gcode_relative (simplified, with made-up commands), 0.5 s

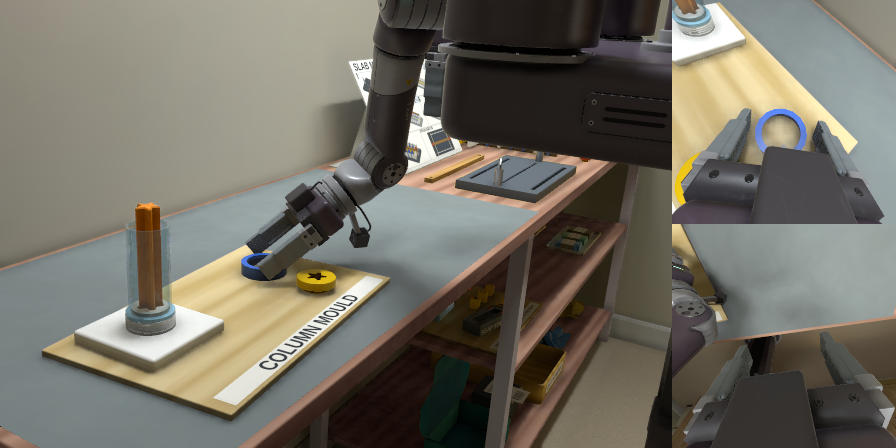R 297 -289 245, 0 0 -100, 0 -100 0, 94. L 455 -11 35, 54 57 -62, 72 -69 0, 86. Base. Camera -110 803 410, 46 -83 -31, -87 -49 5

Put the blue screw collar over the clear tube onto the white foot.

T1 G91 G1 X-0.3 Y-0.1 Z0.1
T2 G91 G1 X1.0 Y1.2 Z-4.0
